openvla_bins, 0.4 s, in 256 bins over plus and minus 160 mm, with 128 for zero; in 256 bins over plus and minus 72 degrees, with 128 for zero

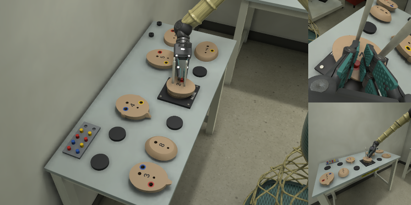R 127 -122 1544, -4 98 -19, -100 -3 2, 13. Base. Camera 1932, 0 -68 -73

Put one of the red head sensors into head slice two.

128 127 128 128 128 128 63 128 128 128
